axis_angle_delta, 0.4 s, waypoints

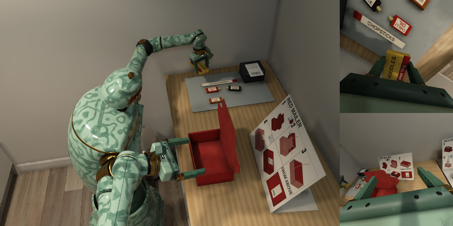R 398 -281 445, 88 37 -29, 36 -93 -8, 110. L 475 581 115, 9 3 -100, -89 -44 -10, 58. Base. Camera 399 -860 1225, -7 70 -71, 100 1 -8

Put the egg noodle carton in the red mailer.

right position: 0.0 -0.1 0.0
left position: -1.6 -15.0 0.1; rotation: -0.08 0.10 -0.99 4.9; gripper: 5.0
